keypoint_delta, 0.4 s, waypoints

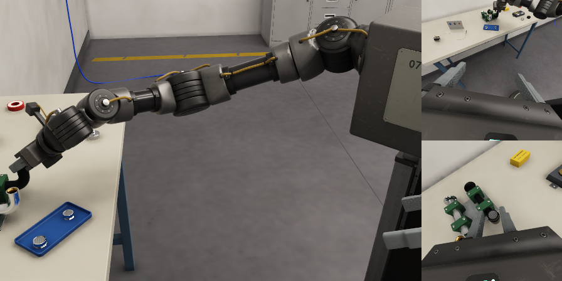R -450 615 902, -73 62 27, 35 1 94, 34. L 269 420 479, -75 54 38, 54 18 82, 110. Camera 717, 0 52 85, 100 -1 0

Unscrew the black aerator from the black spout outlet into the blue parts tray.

R486498471515500565546499547 L500500500501499501501499501
